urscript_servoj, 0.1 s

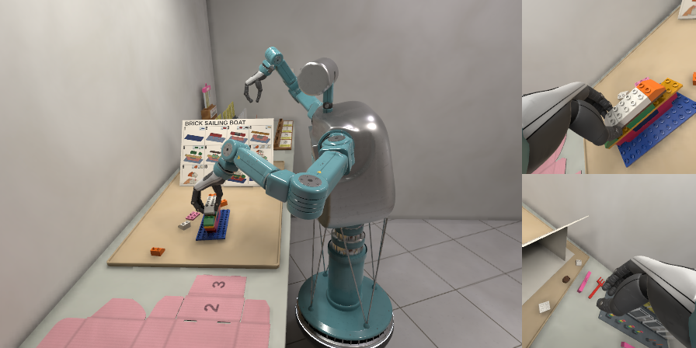R joints 131 70 -66 114 91 -110 49, 426 -349 324, 0 0 -100, 99 -14 -1, 16, tips 15 31 124, 21 63 125, 4 62 125. L joints 93 73 -71 122 64 -77 52, 515 328 102, 0 1 -100, -100 -5 0, 25, tips 16 -27 124, 22 -67 125, 4 -67 125. Torso joints 217. Base. Camera 241 1240 617, 10 -91 -40, -100 -8 -5
servoj([2.2896, 1.2152, -1.1450, 1.9835, 1.5914, -1.9257, 0.8631]) # right
rq_move(211) # right
set_thumb([0.015, 0.031, 0.124]) # right
set_index([0.021, 0.063, 0.125]) # right
set_middle([0.004, 0.062, 0.125]) # right
servoj([1.6243, 1.2812, -1.2363, 2.1294, 1.1205, -1.3451, 0.9065]) # left
rq_move(189) # left
set_thumb([0.016, -0.027, 0.124]) # left
set_index([0.022, -0.067, 0.125]) # left
set_middle([0.004, -0.067, 0.125]) # left
set_torso([0.217])
set_base([0.000, 0.000, 0.0000])

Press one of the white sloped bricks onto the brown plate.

set_middle([0.004, 0.063, 0.125]) # right
servoj([1.6191, 1.2825, -1.2382, 2.1303, 1.1162, -1.3391, 0.9089]) # left
rq_move(228) # left
set_thumb([0.017, -0.037, 0.121]) # left
set_index([0.021, -0.060, 0.123]) # left
set_middle([0.004, -0.062, 0.124]) # left
set_base([0.000, 0.000, 0.0001])
